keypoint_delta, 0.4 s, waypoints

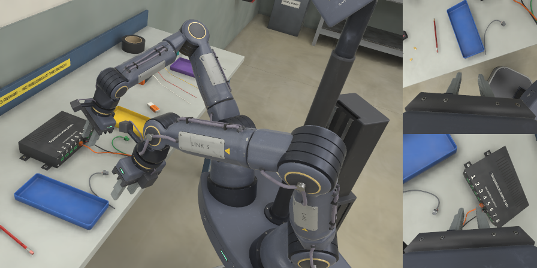R -230 773 953, -31 95 4, -64 -24 73, 28. L -80 691 665, -35 93 8, 69 20 70, 39. Camera 854, 9 59 80, 99 -16 0

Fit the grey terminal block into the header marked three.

R512498487514504515479494469 L500500500
